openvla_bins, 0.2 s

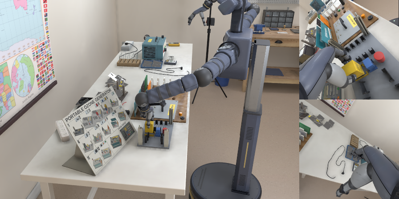R 361 -576 2343, 0 91 42, -95 -13 29, 96, tips 15 -12 123, 21 106 124, 4 106 125, -13 107 122, -28 104 102. L -2 134 1683, 1 91 42, -16 42 -89, 28, tips 16 -26 124, 24 -69 125, 6 -69 125, -10 -43 56, -22 -42 51. Base. Camera 909, 0 -91 -42

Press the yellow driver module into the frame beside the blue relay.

128 128 128 128 128 128 255 128 128 128 128 128 128 128 128 128 128 128 128 128 128 128 128 130 129 128 127 128 35 128 128 128 128 128 128 128 128 128 128 128 128 128 128 128 128 128 128
